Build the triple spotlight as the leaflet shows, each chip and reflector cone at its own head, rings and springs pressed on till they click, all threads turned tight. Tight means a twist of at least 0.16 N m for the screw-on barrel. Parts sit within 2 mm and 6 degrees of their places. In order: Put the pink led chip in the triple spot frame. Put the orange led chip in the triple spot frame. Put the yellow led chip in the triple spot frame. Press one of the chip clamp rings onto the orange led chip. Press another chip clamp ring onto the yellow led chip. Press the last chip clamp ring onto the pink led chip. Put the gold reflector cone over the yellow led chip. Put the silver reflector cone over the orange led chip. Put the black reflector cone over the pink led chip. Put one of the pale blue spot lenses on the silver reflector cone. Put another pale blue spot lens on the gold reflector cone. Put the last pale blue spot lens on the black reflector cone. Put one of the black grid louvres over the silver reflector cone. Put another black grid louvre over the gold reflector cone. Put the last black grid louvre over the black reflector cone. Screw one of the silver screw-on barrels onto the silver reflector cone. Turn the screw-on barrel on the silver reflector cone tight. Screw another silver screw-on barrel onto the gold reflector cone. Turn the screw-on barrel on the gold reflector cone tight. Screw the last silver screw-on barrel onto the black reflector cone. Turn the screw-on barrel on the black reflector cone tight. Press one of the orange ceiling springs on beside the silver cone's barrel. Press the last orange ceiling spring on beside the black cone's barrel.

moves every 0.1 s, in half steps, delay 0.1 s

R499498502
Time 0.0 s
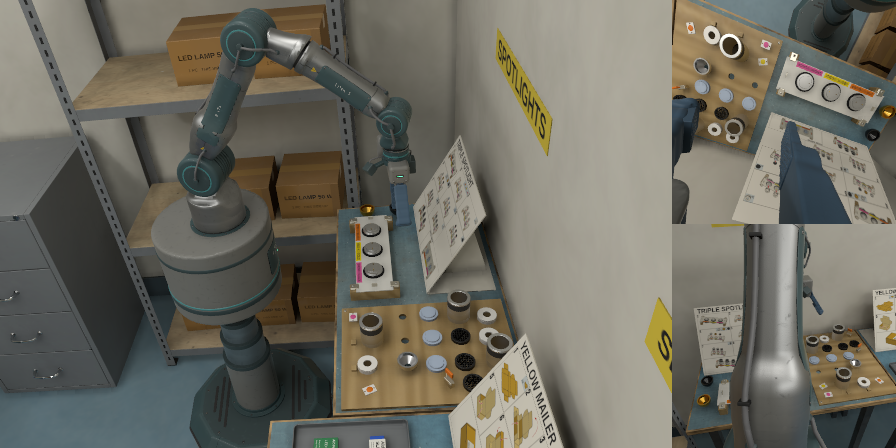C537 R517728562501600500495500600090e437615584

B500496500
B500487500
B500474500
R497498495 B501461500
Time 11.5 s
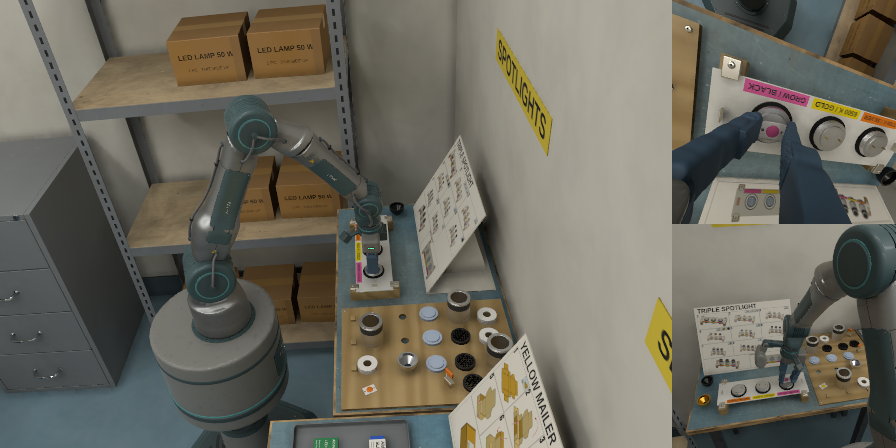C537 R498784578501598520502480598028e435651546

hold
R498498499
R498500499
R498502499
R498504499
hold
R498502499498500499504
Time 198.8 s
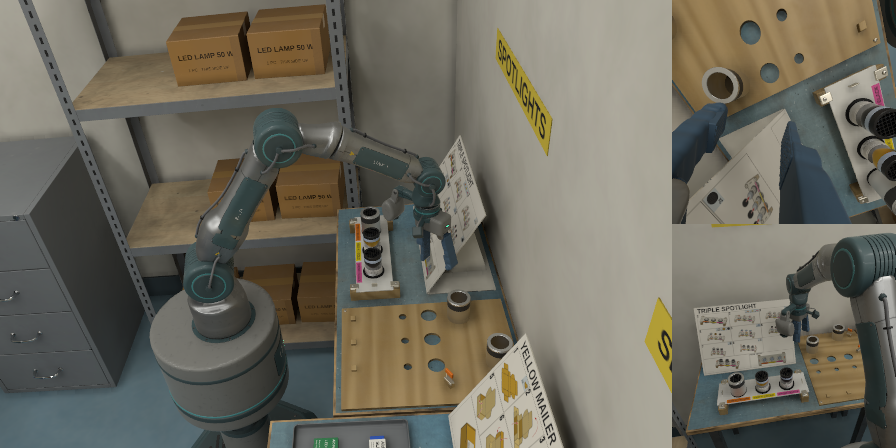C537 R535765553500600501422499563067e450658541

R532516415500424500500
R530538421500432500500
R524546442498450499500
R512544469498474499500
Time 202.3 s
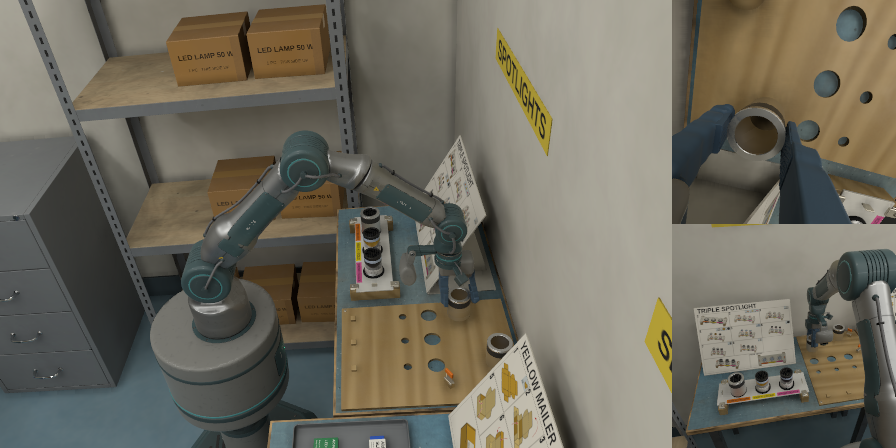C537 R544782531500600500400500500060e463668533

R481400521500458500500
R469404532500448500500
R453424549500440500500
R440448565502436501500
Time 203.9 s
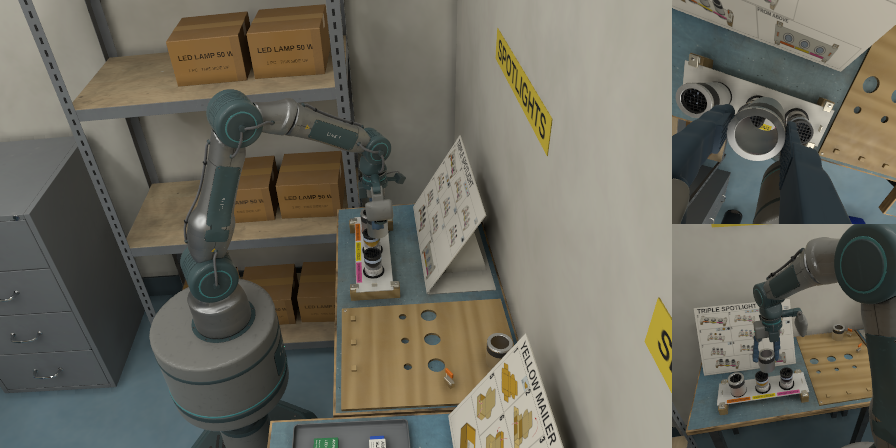C537 R502757585500600500504500400060e426648549

R489504517
R495500506
hold
hold
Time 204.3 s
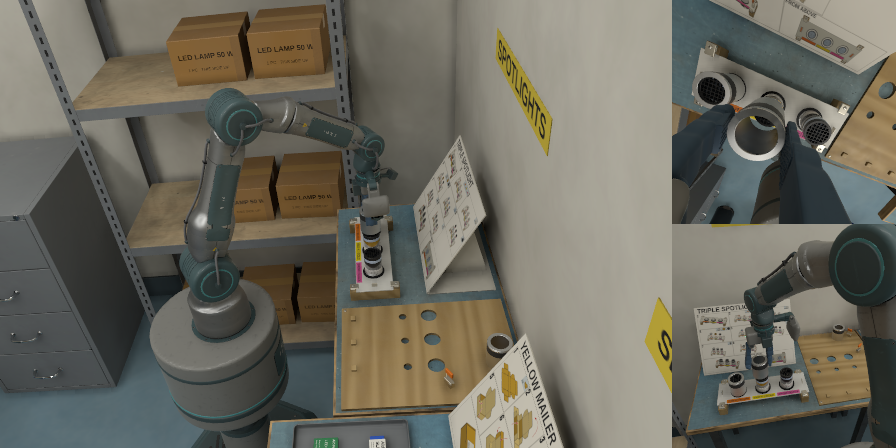C537 R499759591500600500510500400060e426648551

hold
hold
R499498494
hold
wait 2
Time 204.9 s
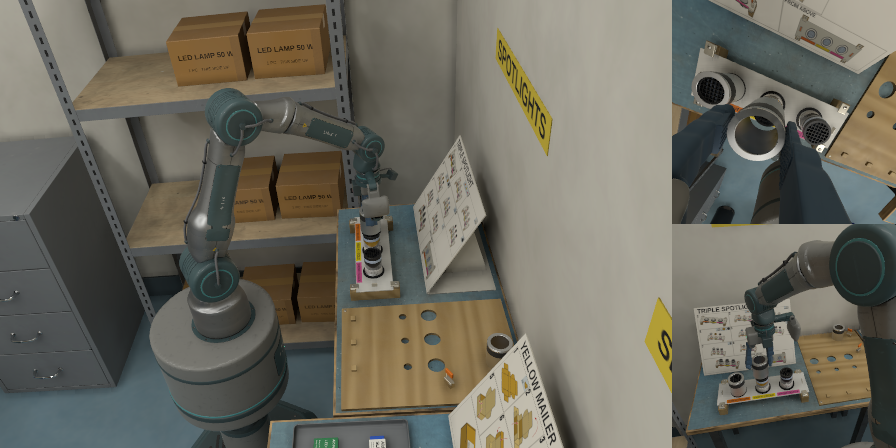C537 R499759590500600500510500400060e426648551

R498502499
R498510499
R498516499
R497518497
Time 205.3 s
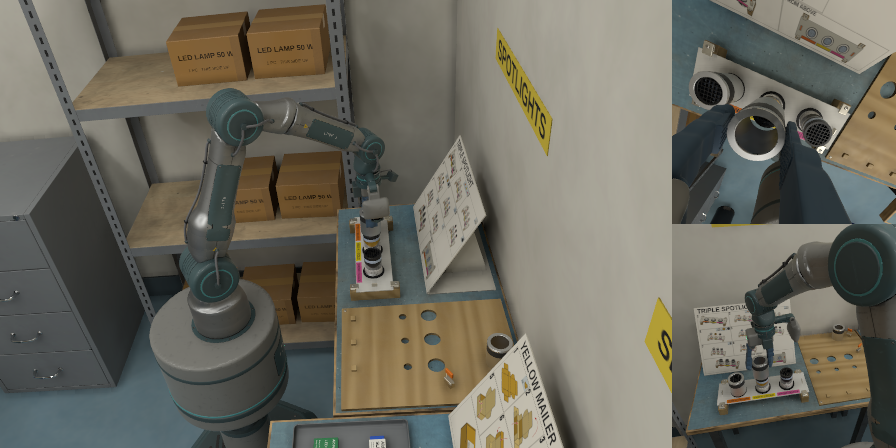C537 R499760590500600500510500400060e426648551

R497524497
R500534497
R501544498
R498548499
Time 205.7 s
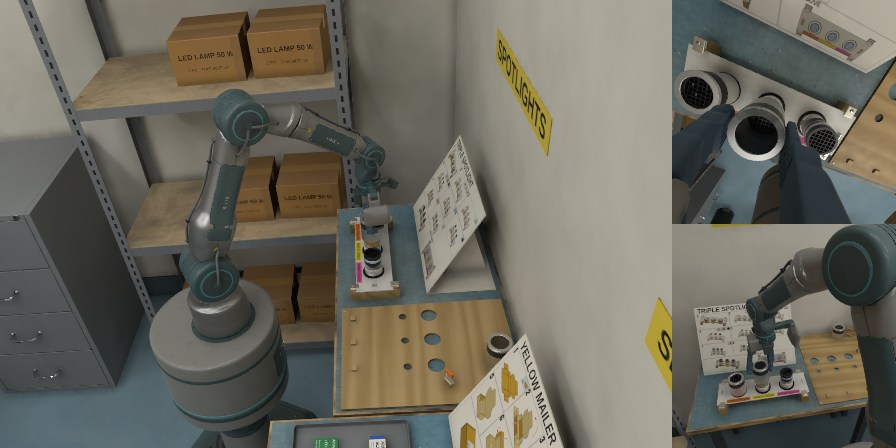C537 R499767590499600500510500400060e429649553

R496540499
R497528497
R498516499
R497510497501504498500
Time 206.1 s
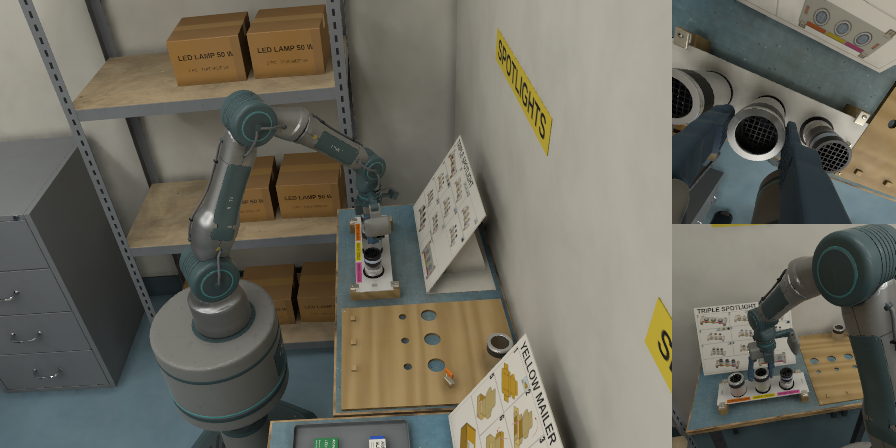C537 R499775590500600500510500400060e433651555

R491502498500526497500
R486498499501552498500
R479496501500580500500
R475498506500602500500
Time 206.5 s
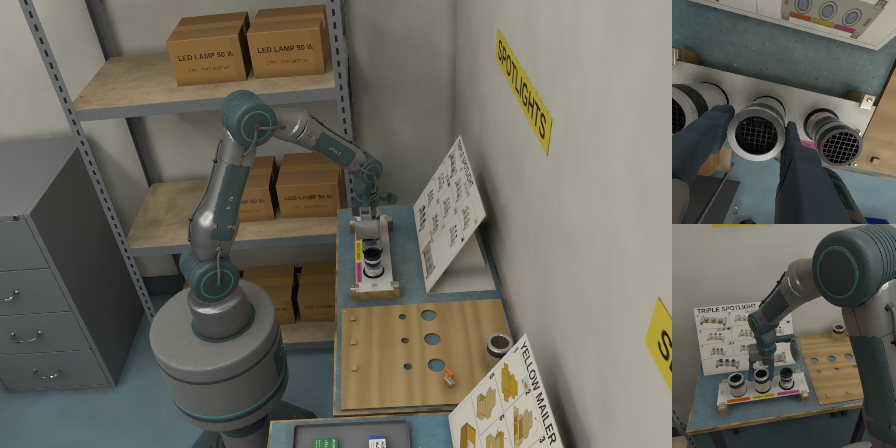C537 R497776590501600500484500401060e433651555

R474498510500612500500
R476498517500614500500
R479498519502614501500
R484496523502614501500
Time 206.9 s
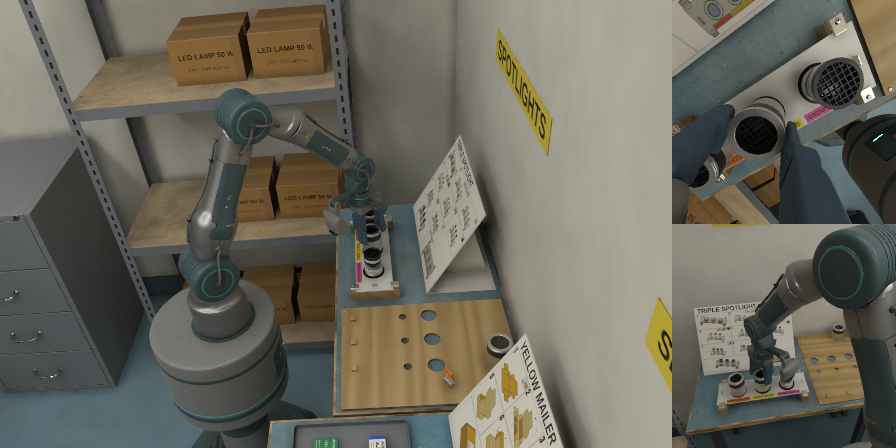C537 R492776593501600499418500443060e430650556

R490496525502614501500
R497498526503614500500
R503496525503614500500
R508498525501614498500
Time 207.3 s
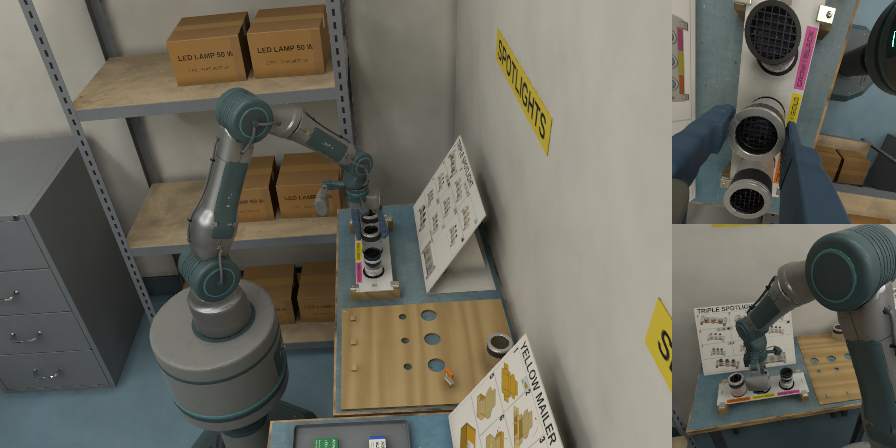C537 R491776599500600499402500521060e430651558

R514498521501614498500
R519496518501614498500
R522498515500614497500
R527498508500614497500
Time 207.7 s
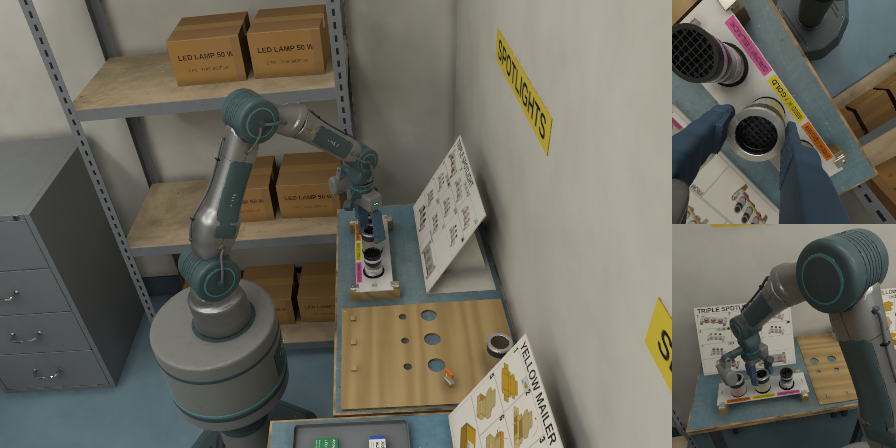C537 R494776604499600500449499586060e433653561

R526498503498614496500
R528496497498612496500
R527498491497612497500
R524496486497614497500
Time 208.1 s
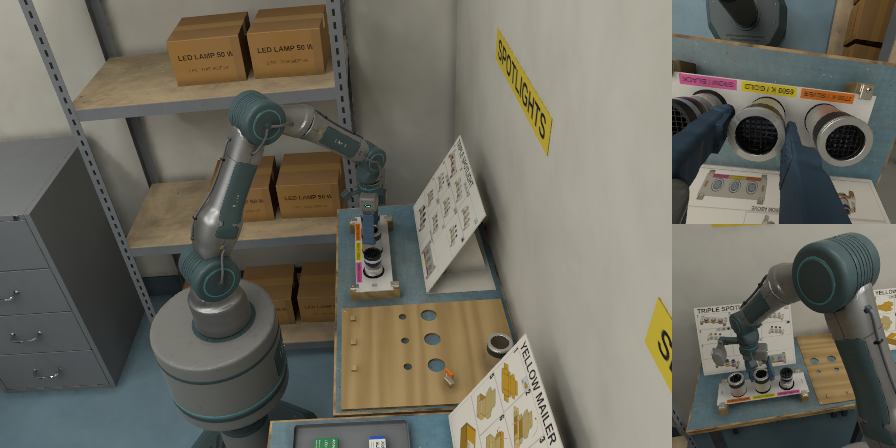C537 R500777605499600501529499596060e436655562

R522498482496614499500
R519498477496612499500
R513496474496612499500
R507498472494610501500
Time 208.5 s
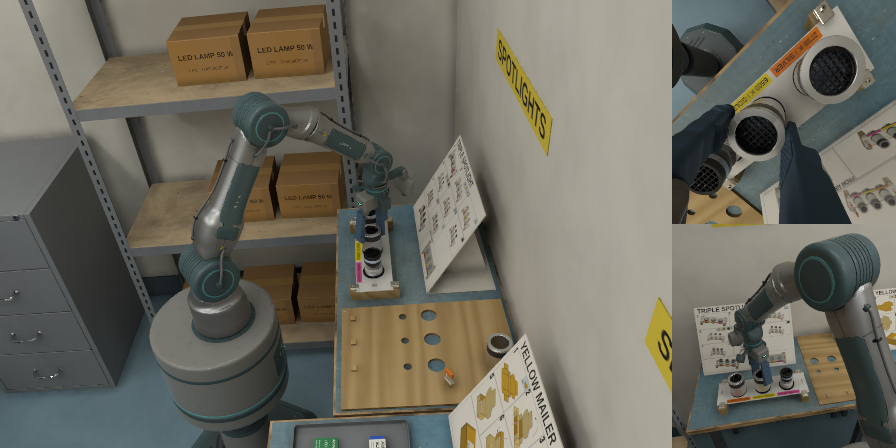C537 R505777601500600502590499544060e439656561

R503496474494594501500
R499498482496570502500
R499496489497538500500
R498496496499514502500
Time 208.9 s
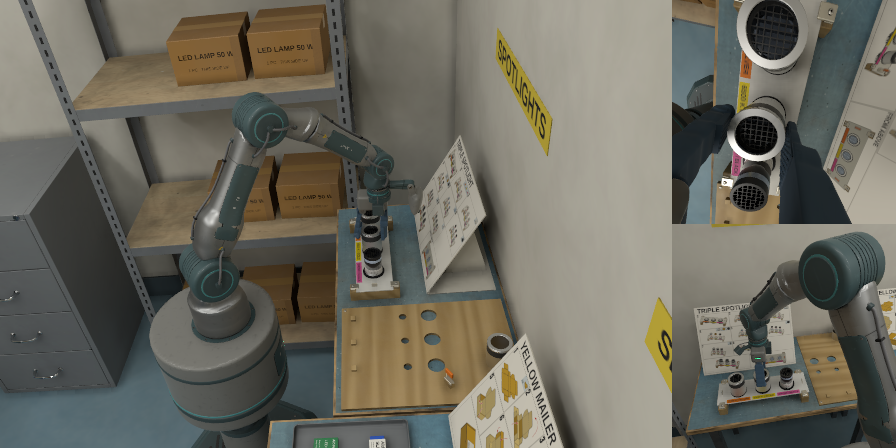C537 R505777596501600500599500485060e439655559

hold
hold
R498496499500500500510
R498496499500500500507
hold
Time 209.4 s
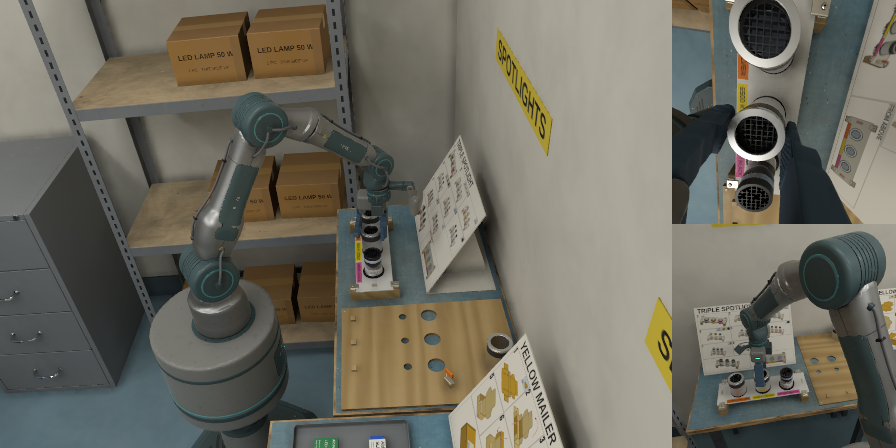C537 R505777596501600500598499482062e439655559

hold
R498498499499496502500
R501498506500474500500
R503498512502448501500
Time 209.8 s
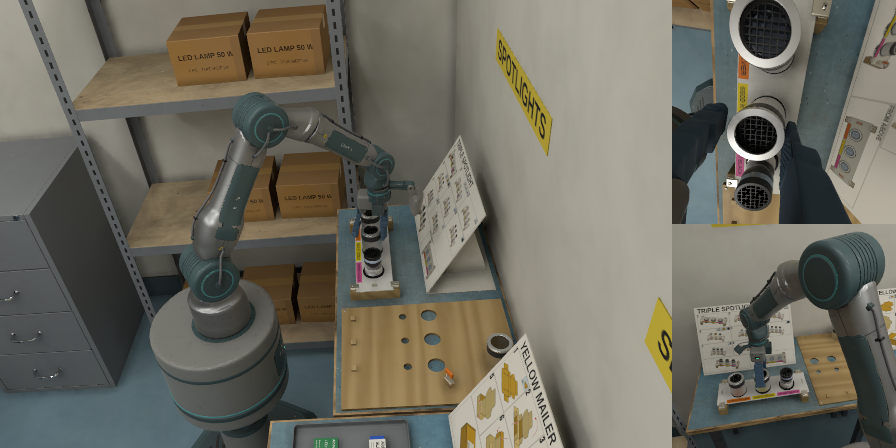C537 R506777596500600500599500485067e439655559

R499498520502420501500
R493498525502398501500
R486498527500388500500
R481496523501386498500
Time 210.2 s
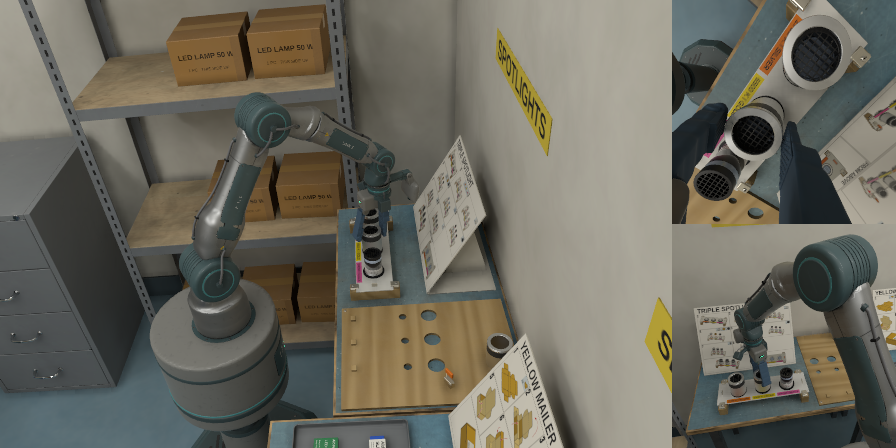C537 R505777601499600500589501545067e440656561

R475496518503386500500
R470498512502386501500
R468498508502386501500
R468498502502386501500
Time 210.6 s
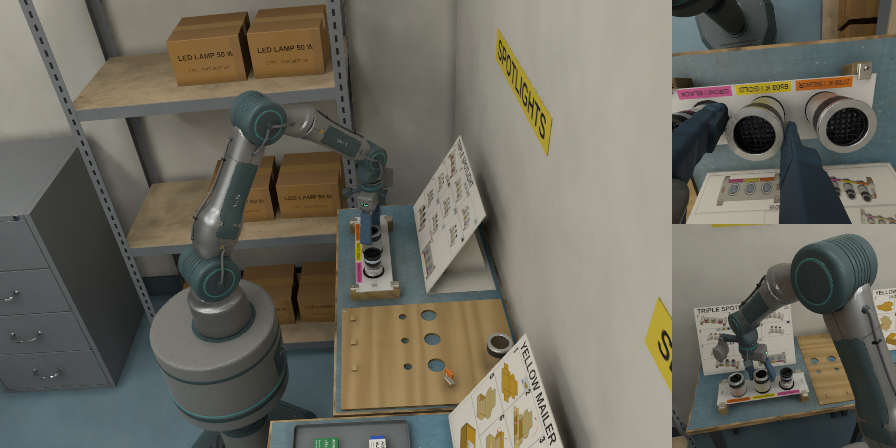C537 R500777605500600500528500596067e437656563

R468496495502386501500
R468496489502386501500
R470496483502388501500
R473498479500388500500
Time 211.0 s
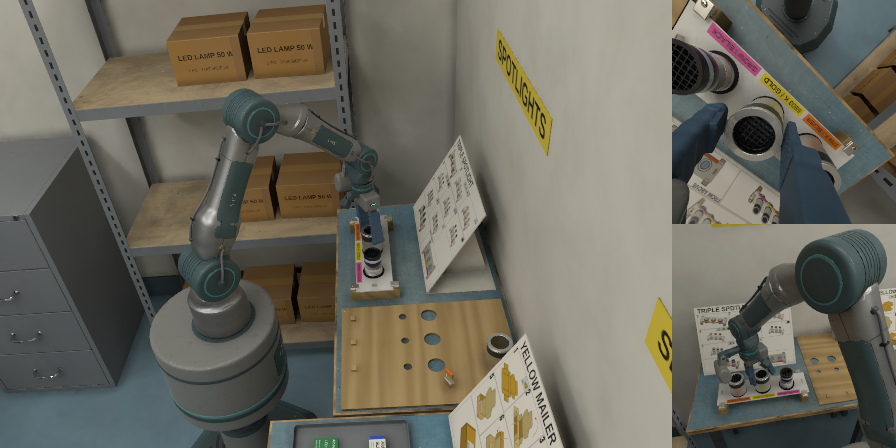C537 R494777604500600500448500586067e433653562

R480498474499386502500
R485498470499386502500
R491496467502386501500
R496498466502386501500
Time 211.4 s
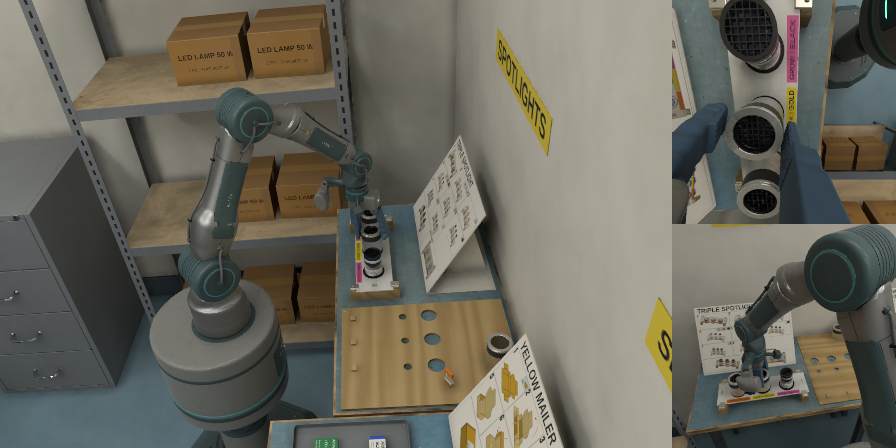C537 R490777599500600500402500520067e430651559

R503496467500386500500
R509498469500386500500
R515498471500386500500
R522498476500386500500
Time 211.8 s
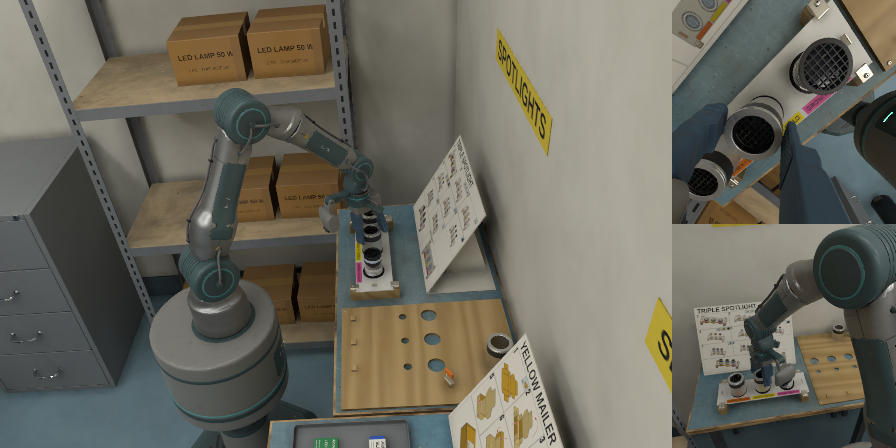C537 R492777593500600501419500442067e430650556

R525498482500386500500
R526498487500390500500
R522496495501406498500
R517496501501430498487
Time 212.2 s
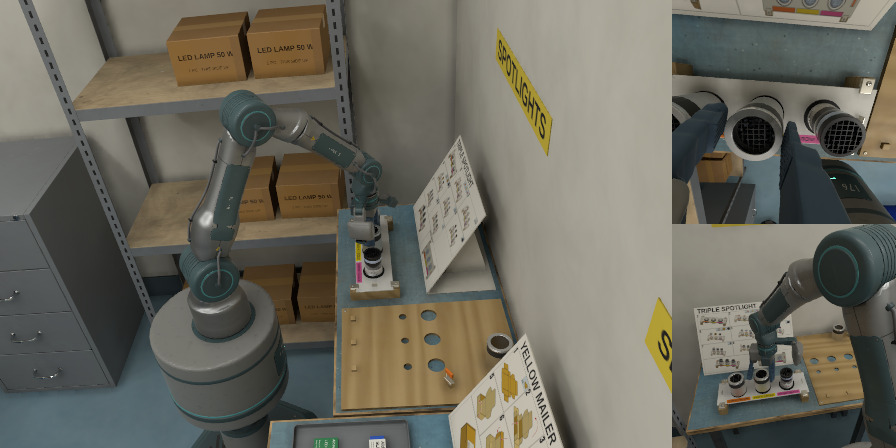C537 R497777590500600500485500401067e433651555

R509498502498462499500
R503498500498486499500
R498498499
R497498497500506500500
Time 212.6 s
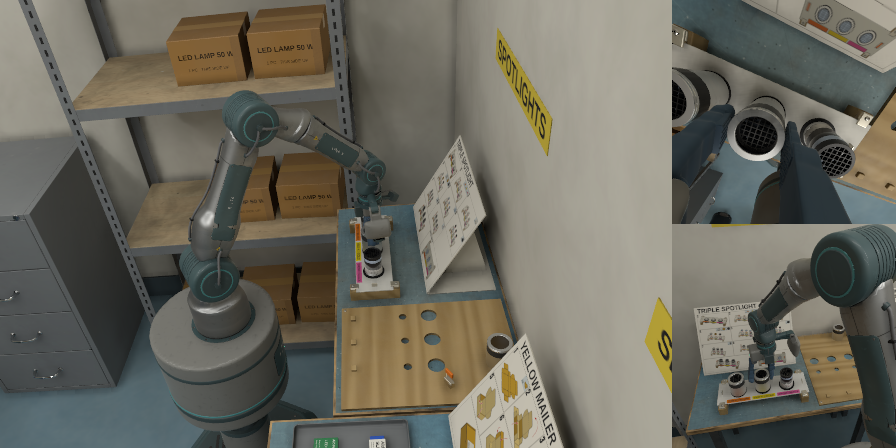C537 R499777590500600500510500401060e434652556

R491498498500526500500
R486498499498552499500
R479498501498582499500
R473498504498602499500
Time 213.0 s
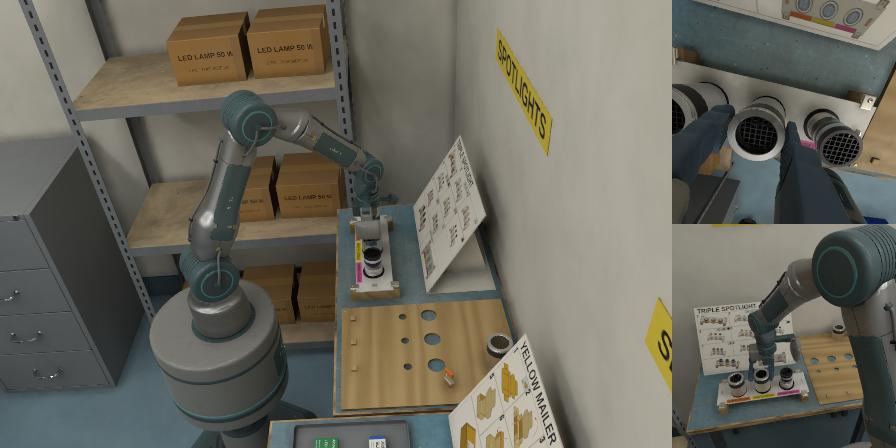C537 R497777590500600500484500401060e433652555

R473498512500612500500
R476498517500614500500
R479498519500614500500
R486498524500614500500
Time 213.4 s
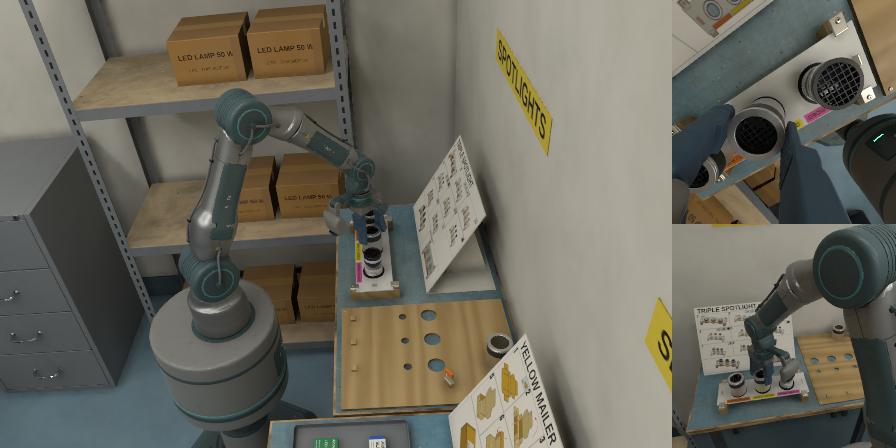C537 R492777593501600499418500443060e430650556

R490498525502614501500
R497498526502612501500
R502498527503612500500
R508498525501614498500
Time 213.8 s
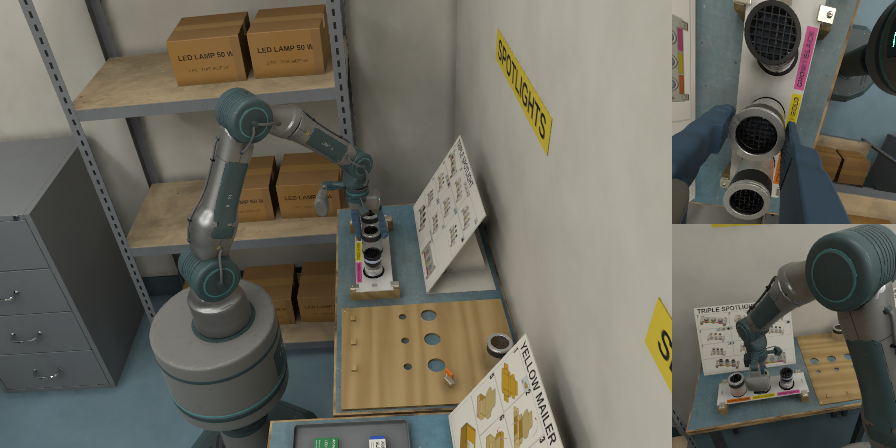C537 R491777599500600499402500521060e430651558

R514498524501614498500
R518498519501614498500
R523498516500614497500
R527498508500614497500
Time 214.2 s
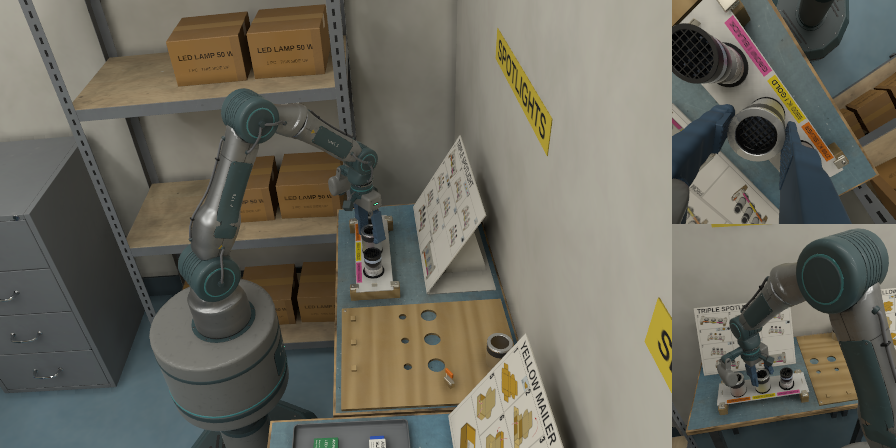C537 R494777604499600500450500586060e433653561

R529498503500614497500
R528498497498612496500
R527498491497612497500
R525498484497612497500
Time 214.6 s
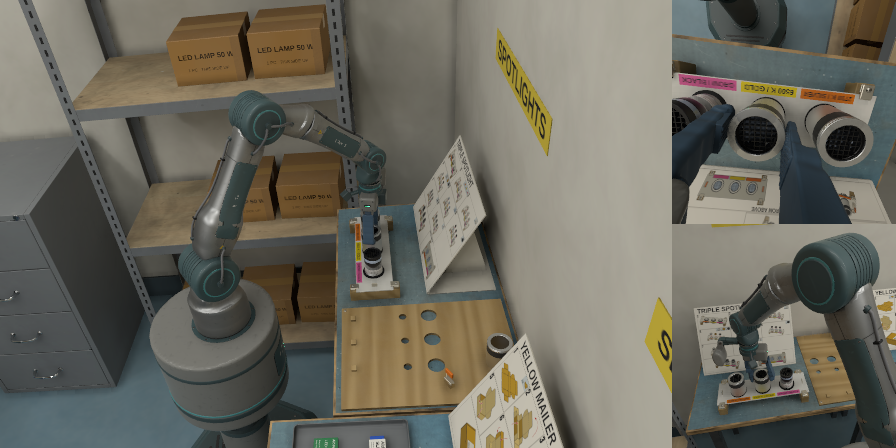C537 R500777605499600501529499596060e437655562

R523498480496614499500
R519498477496614499500
R514498473496612499500
R508498471494608501500
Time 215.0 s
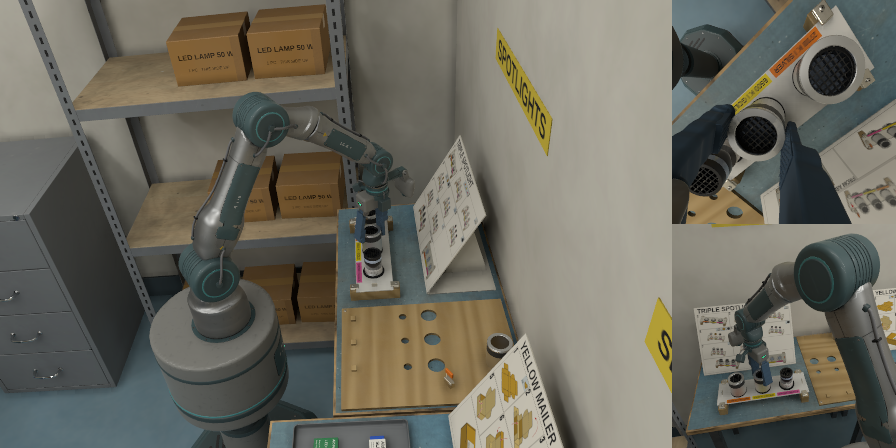C537 R505777601500600502590499543060e439656561

R503498474496592502500
R499498479496570502500
R497498488496540502500
hold
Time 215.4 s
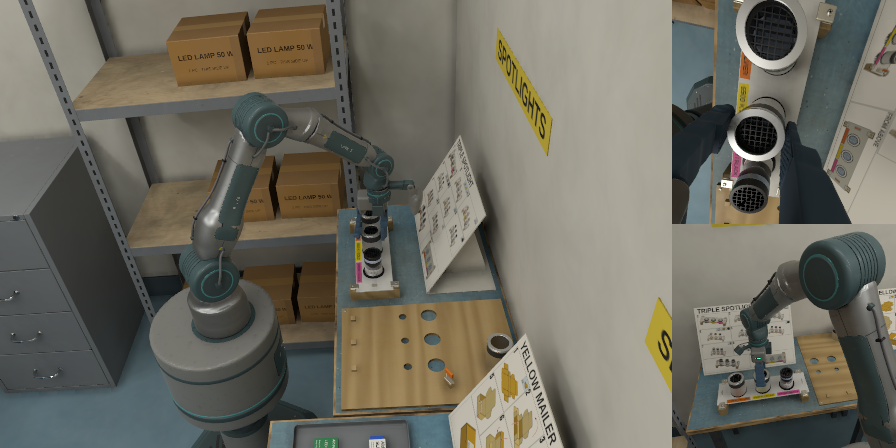C537 R505777597501600501599499484060e439655559

hold
hold
R498498499500498503510
R498498499500498503507
hold
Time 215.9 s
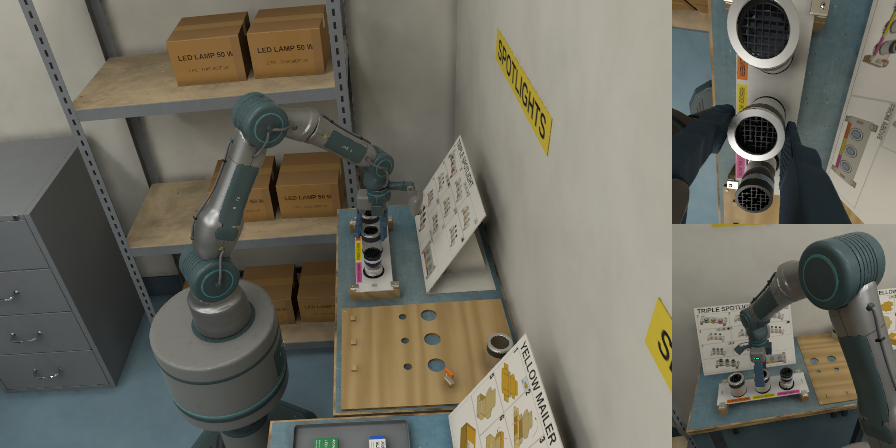C537 R505777596501600500598500481060e439655559

R497498497500500500500
R499498502500486500500
R502496507500462500500
R502496517500432500500
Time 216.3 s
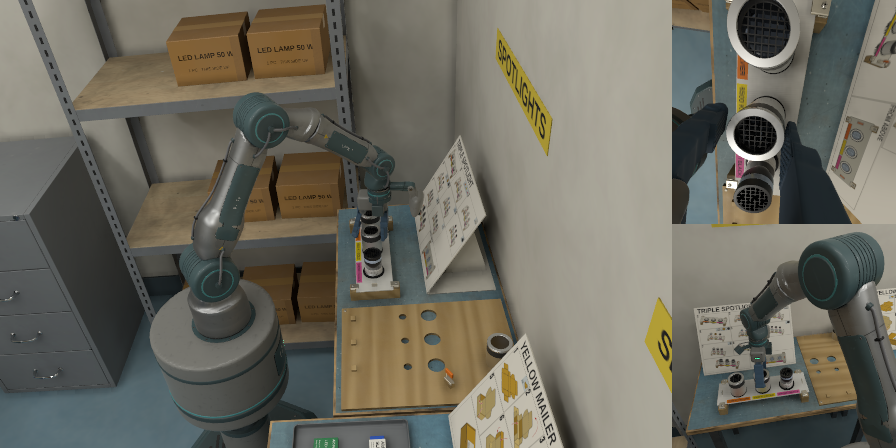C537 R506777596500600500599500485067e439655559

R496498525500406500500
R489498527502392501500
R483498525502388501500
R478496521503386500500
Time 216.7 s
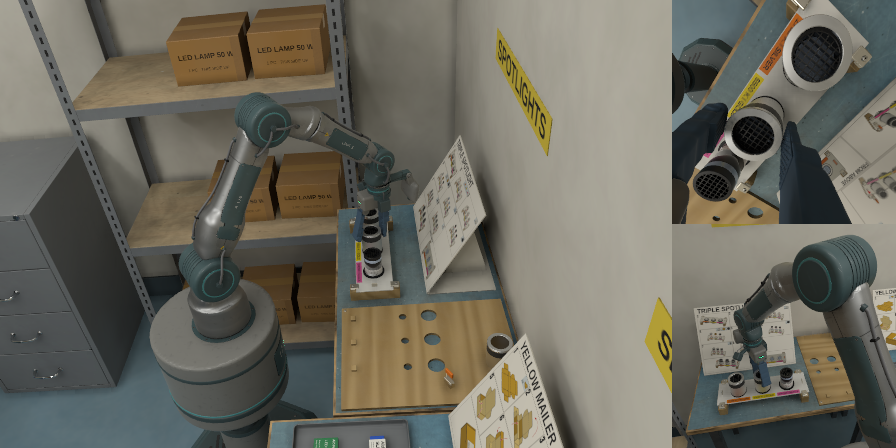C537 R505777601500600499589501545067e440656562

R472496516503386500500
R468496511502386501500
R468498505502386501500
R469498501502386501500
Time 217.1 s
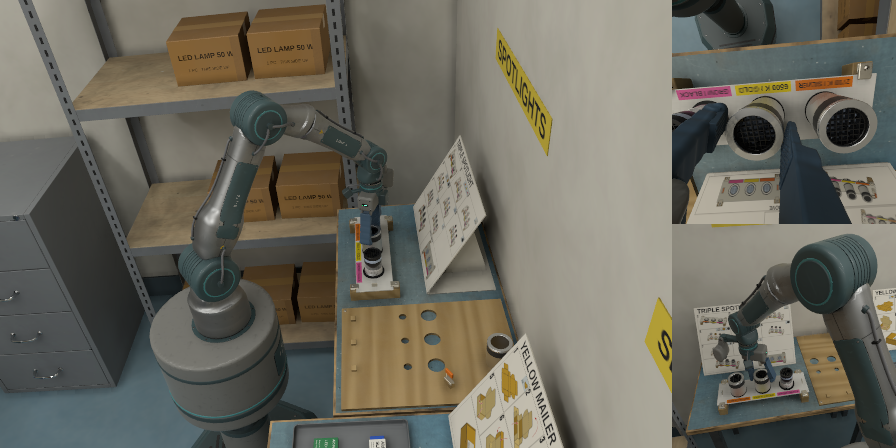C537 R500777605500600500528500596067e437655563

R468498492502386501500
R468498485500386500500
R471498479500386500500
R476496476500386503500
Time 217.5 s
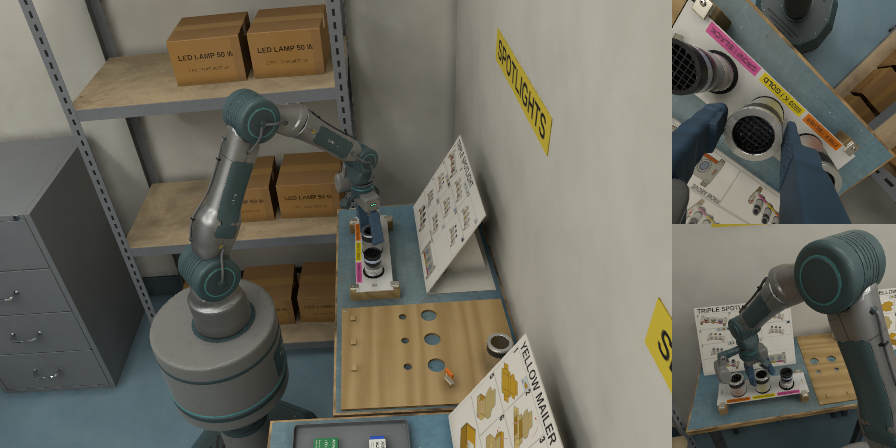C537 R494777604500600500448500586067e433653562

R483496471500386503500
R489496468502388501500
R493498467500388500500
R501498467500386500500
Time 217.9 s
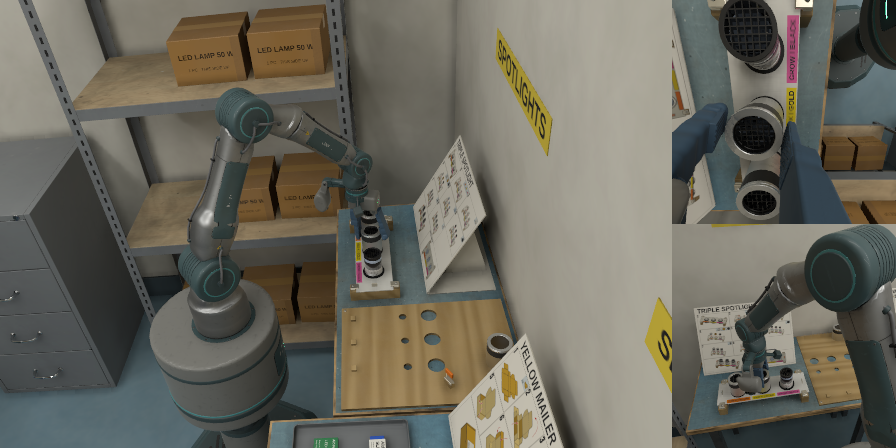C537 R490777599500600500402500520067e430651558

R507498469500386500500
R513496472500386500500
R517498473500386500500
R522498479500386500500
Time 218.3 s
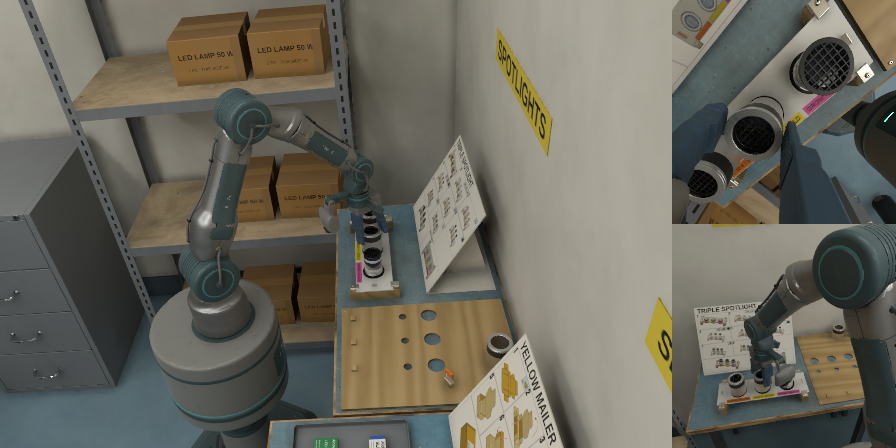C537 R492777593500600500418500442067e430650556

R527498483500386500500
R525496492500396500500
R521498499501416498500
R513498503501446498487
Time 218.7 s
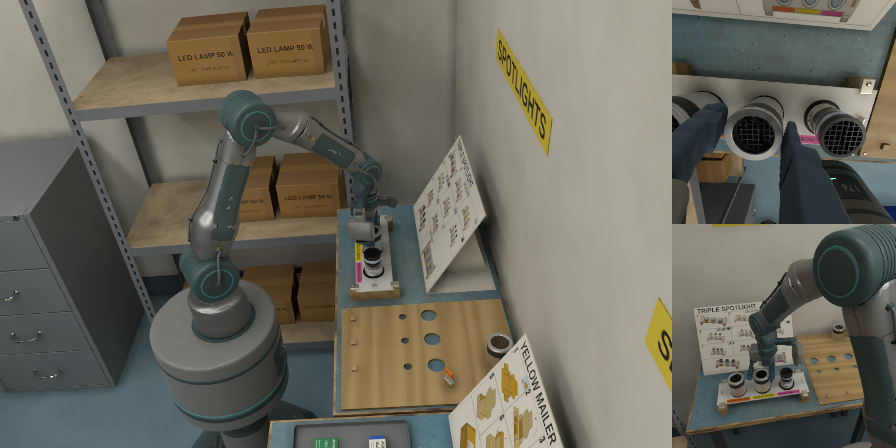C537 R497777590500600500485500401067e433651555

R504496501498476499500
hold
hold
R498498499
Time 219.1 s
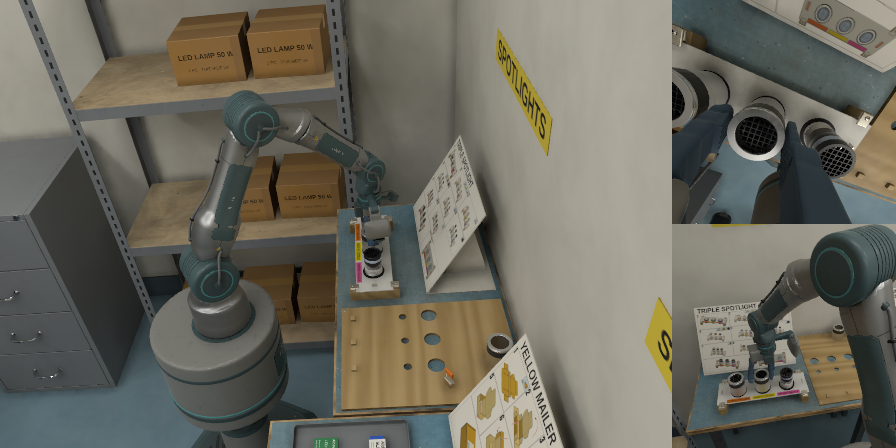C537 R499777590500600500510500400060e434652556

hold
R494498498500514500500
R488498498500538500500
R483498499500566500500
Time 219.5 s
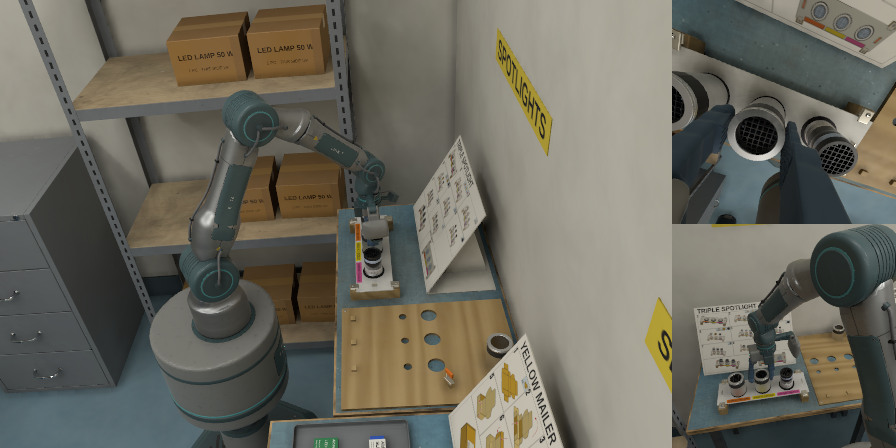C537 R498777590500600500503500400059e434652556

R476498504500592500500
R474498507500608500500
R474498513500614500500
R478498518500614500500
